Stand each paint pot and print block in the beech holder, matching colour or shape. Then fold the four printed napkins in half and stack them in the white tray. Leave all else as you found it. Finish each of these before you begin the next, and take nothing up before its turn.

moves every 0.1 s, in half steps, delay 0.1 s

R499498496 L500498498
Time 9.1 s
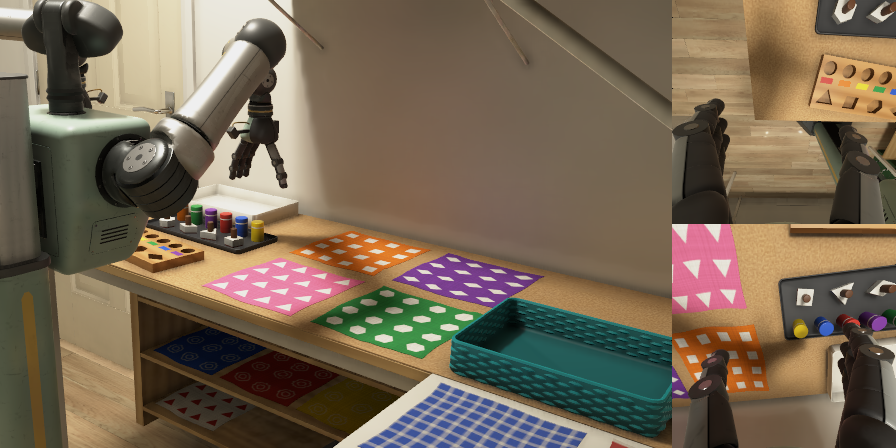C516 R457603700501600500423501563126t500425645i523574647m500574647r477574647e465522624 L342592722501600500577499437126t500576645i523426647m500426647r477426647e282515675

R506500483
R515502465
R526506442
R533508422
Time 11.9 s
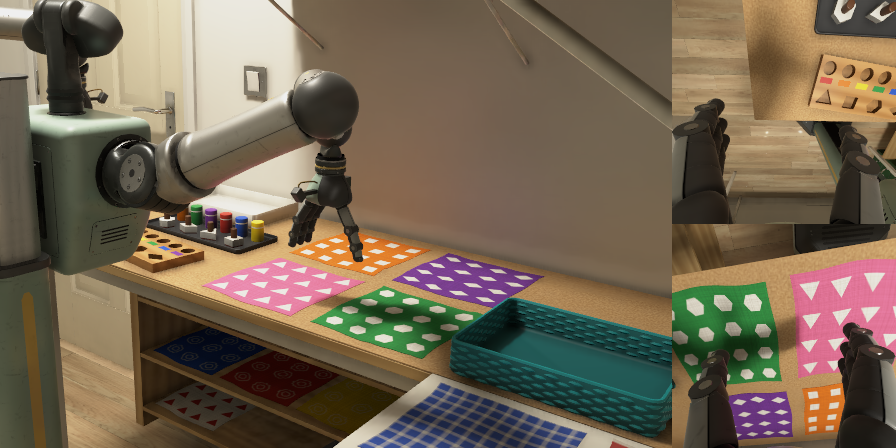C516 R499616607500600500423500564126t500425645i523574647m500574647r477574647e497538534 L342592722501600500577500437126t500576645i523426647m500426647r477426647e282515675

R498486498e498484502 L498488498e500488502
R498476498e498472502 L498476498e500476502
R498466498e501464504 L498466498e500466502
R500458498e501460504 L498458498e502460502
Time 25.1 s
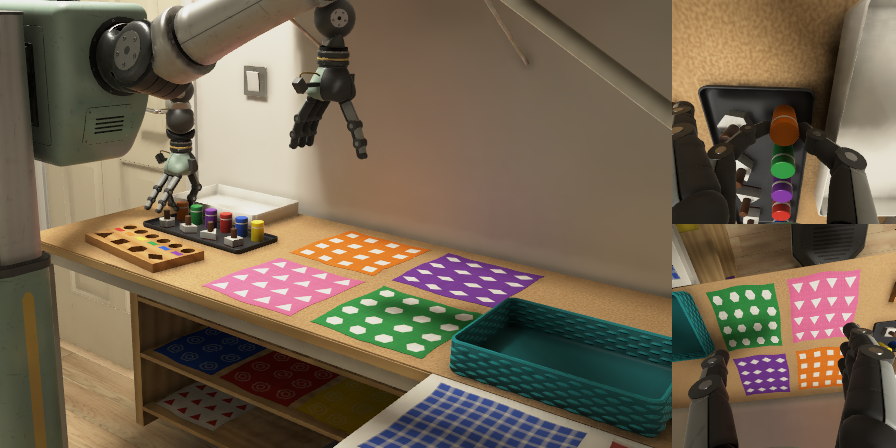C516 R499566607500600500423500564126t500425645i523574647m500574647r477574647e496488533 L399637754500600500564500577027t500523645i523404634m500479646r477404634e340528730

Li500507504r500507504
L498498498i500507504r500507504
Li500507504r500507504
Li500507504r500507504
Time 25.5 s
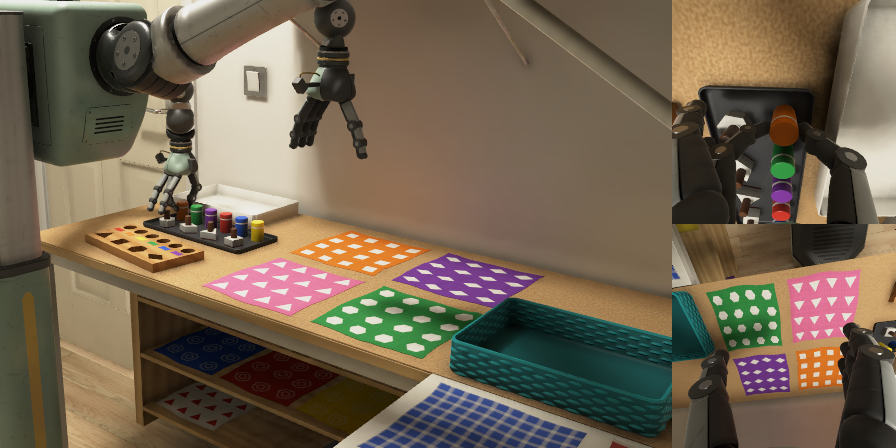C516 R499566607500600500423500564126t500425645i523574647m500574647r477574647e496488533 L399637754500600500564500577027t500523645i523412640m500479646r477412640e340528730

hold
Li500507504r500507504
hold
hold
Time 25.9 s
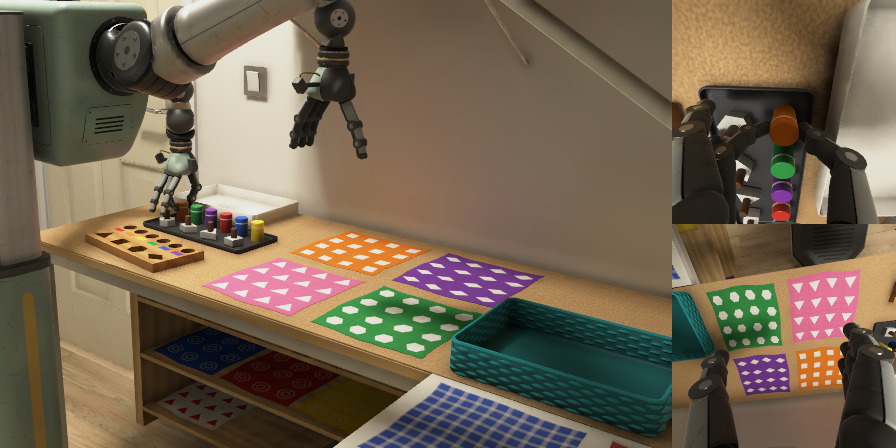C516 R499566607500600500423500564126t500425645i523574647m500574647r477574647e496488533 L399637754500600500564500577027t500523645i523419644m500479646r477419644e340528730

hold
hold
hold
hold
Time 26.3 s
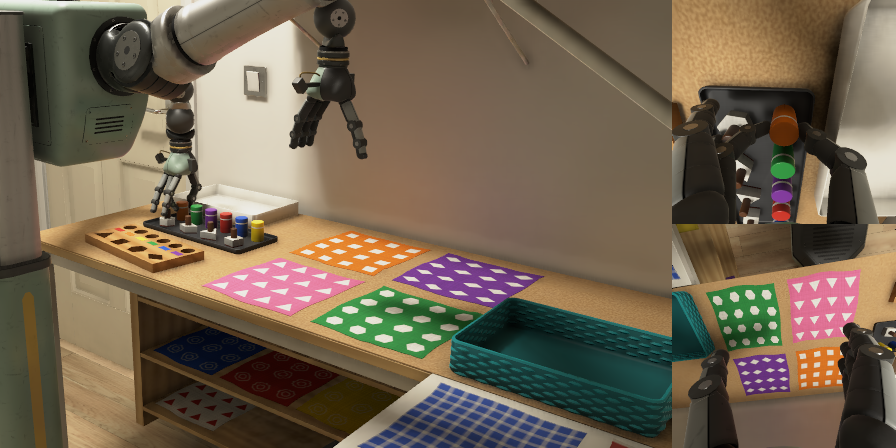C516 R499566607500600500423500564126t500425645i523574647m500574647r477574647e496488533 L399637754500600500564500577027t500523645i523421645m500479646r477421645e340528730

hold
L498482498
L498462498
L495444497
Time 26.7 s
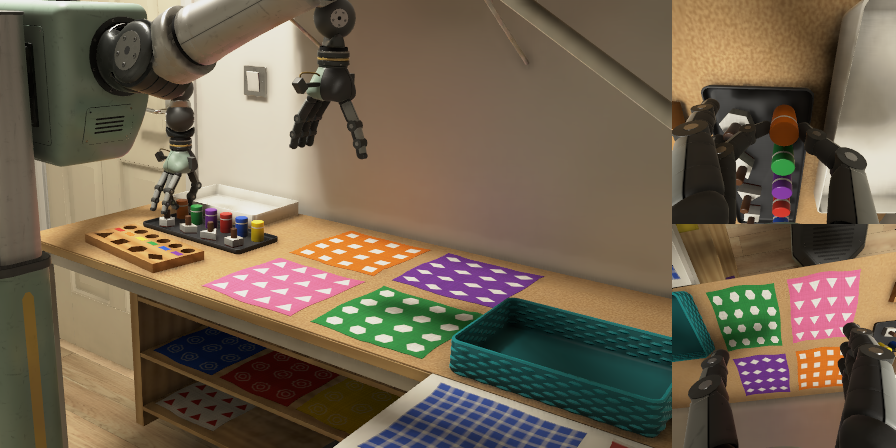C516 R499566607500600500423500564126t500425645i523574647m500574647r477574647e496488533 L399635754500600500564500577027t500523645i523421645m500479646r477421645e339527730

L495436491
L488444475
L484458456
L478478443
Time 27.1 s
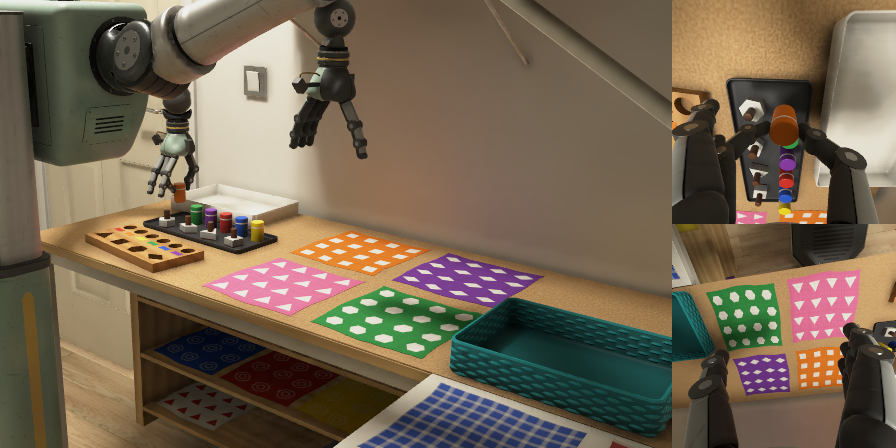C516 R499566607500600500423500564126t500425645i523574647m500574647r477574647e496488533 L398623750500600500564500577027t500523645i523421645m500479646r477421645e335521730

L474494435
L474500431
L474500431
L476500431
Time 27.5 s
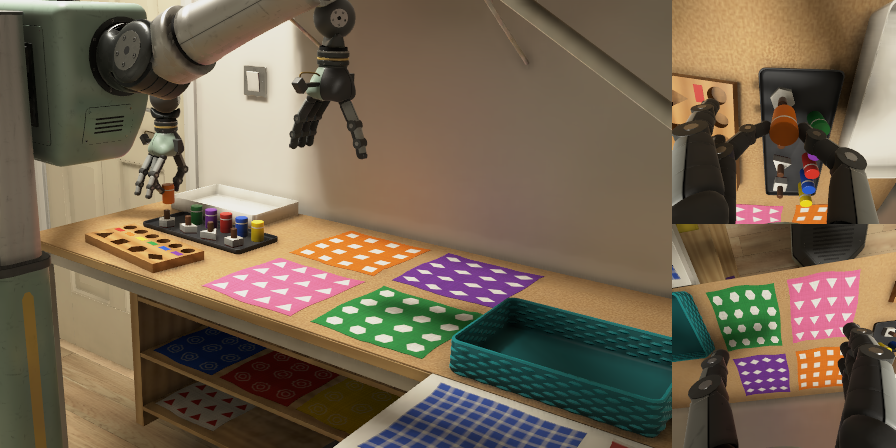C516 R499566607500600500423500564126t500425645i523574647m500574647r477574647e496488533 L393621736500600500564500577027t500523645i523421645m500479646r477421645e327520729

L476500431
L474502433
L474502431
L474504433
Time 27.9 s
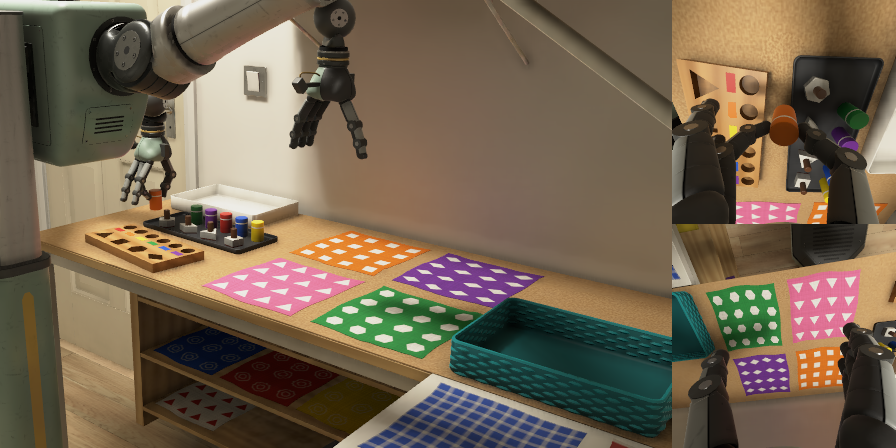C516 R499566607500600500423500564126t500425645i523574647m500574647r477574647e496488534 L388622721500600500564500577027t500523645i523421645m500479646r477421645e322522729

L475510437e498506498
L479526453e498510502
L484536470
L487536482
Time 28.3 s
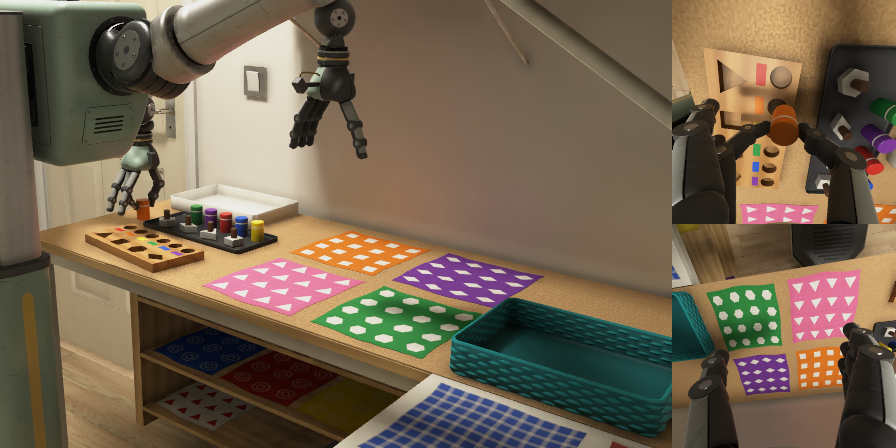C516 R499565607500600500423500564126t500425645i523574647m500574647r477574647e496488534 L383626709500600500564500577027t500523645i523421645m500479646r477421645e320524728

L490528487
L495510495
hold
L498498498
